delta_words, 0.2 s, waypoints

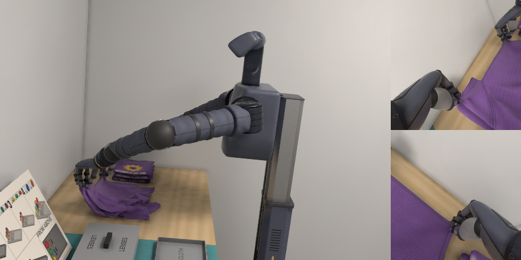R -372 695 2012, -19 98 0, -98 -19 -2, 0, tips 16 39 125, 21 53 126, 3 47 126, -13 47 122, -27 49 109. L -369 606 1650, -21 97 14, 80 25 -54, 0, tips 12 -38 125, 18 -50 125, 3 -50 125, -12 -47 122, -27 -49 109. Base. Camera 1536, 2 21 98, 100 -9 0

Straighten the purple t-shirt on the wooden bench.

R left 11 down 10 near 1 tipleft 1t502522491i498487495m501494497r500500500l500500500 L left 12 down 9 away 1 tipaway 1 tipleft 1t506475490i501513495m501504498r500500500l500499500 B500500500
